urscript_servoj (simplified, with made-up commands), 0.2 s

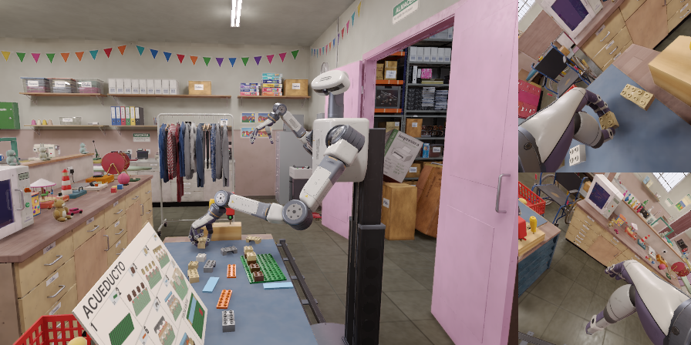R joints -44 73 89 122 92 -98 15, 340 -477 451, 0 0 -100, 100 0 0, 96, tips 15 -12 123, 21 106 124, 4 106 125, -13 107 122, -28 104 102. L joints 34 13 -39 78 12 -65 30, 643 90 44, 1 0 -100, -99 12 -1, 26, tips 15 -26 124, 23 -67 125, 6 -67 125, -10 -41 58, -21 -40 53. Torso joints 801. Base. Camera 491 1399 522, -7 -99 -13, -100 7 0
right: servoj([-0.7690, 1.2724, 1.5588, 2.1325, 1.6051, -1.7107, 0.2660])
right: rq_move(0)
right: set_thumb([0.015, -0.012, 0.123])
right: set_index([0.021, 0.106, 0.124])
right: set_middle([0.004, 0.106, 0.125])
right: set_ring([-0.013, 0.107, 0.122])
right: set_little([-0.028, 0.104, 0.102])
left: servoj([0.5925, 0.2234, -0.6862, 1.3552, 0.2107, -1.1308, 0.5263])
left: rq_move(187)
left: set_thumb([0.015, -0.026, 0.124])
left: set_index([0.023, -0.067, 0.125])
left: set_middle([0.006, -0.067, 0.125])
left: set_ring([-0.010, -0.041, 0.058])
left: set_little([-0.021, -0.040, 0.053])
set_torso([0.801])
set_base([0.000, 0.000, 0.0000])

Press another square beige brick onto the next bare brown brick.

right: servoj([-0.7683, 1.2726, 1.5602, 2.1346, 1.6058, -1.7122, 0.2679])
left: servoj([0.5613, 0.2724, -0.6660, 1.4710, 0.2144, -1.2085, 0.5429])
left: rq_move(225)
left: set_thumb([0.018, -0.054, 0.114])
left: set_index([0.022, -0.053, 0.120])
left: set_middle([0.005, -0.053, 0.119])
left: set_ring([-0.010, -0.041, 0.057])
left: set_little([-0.021, -0.040, 0.052])
set_base([0.000, 0.000, -0.0003])
